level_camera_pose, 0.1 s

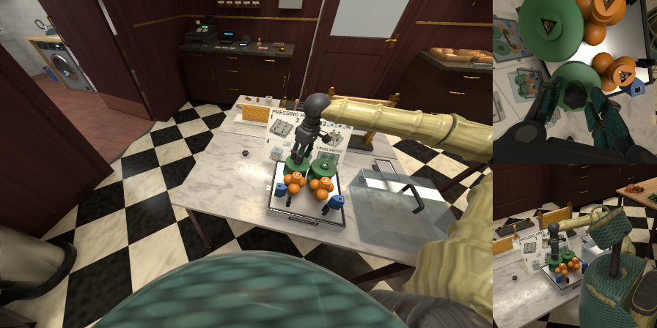R 239 506 527, 0 100 0, -79 0 -62, 49. Base. Camera 697, 0 73 68, 100 0 0
R560626382500600500421500438049 B500500500

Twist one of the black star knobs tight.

R560626382500600500425500434009
